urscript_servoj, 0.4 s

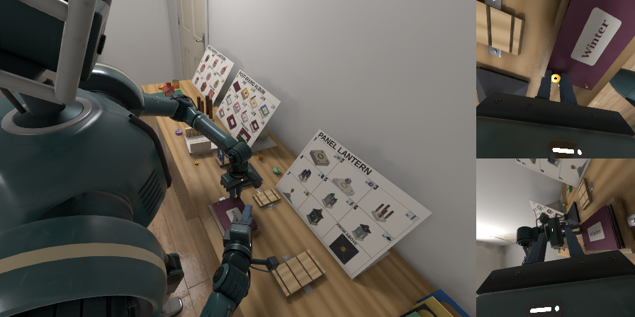R joints -9 30 -33 126 50 -24 -131, 360 -7 170, 56 81 -19, 3 -25 -97, 36. L joints 53 42 -80 107 -120 84 -12, 388 163 51, -1 1 -100, -97 -25 1, 17. Torso joints 473. Base. Camera 164 -336 714, 31 69 -66, 93 -35 7
servoj([-0.1651, 0.5230, -0.5726, 2.1983, 0.8735, -0.4224, -2.2790]) # right
rq_move(171) # right
servoj([0.9179, 0.7311, -1.3898, 1.8666, -2.0999, 1.4700, -0.2009]) # left
rq_move(216) # left
set_torso([0.473])
set_base([0.000, 0.000, 0.0000])

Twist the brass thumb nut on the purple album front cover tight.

servoj([1.0163, 0.7404, -1.5125, 1.8657, -2.0525, 1.4010, -1.0641]) # left
rq_move(234) # left
